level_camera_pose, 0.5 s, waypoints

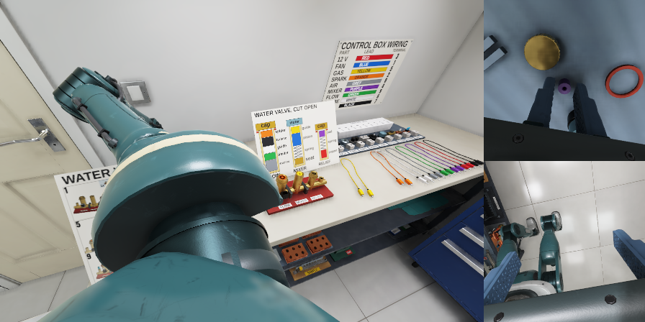R 355 165 -259, 0 100 0, 33 0 -95, 110. L -337 498 567, 2 100 -1, 52 0 85, 23. Base. Head 71 38. Camera 533, 0 62 79, 100 0 0
R589541185500600500533500405110 L416624392502600499552500585023 B500500500 E500500

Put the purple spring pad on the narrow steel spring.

L416625392502600499552500585007
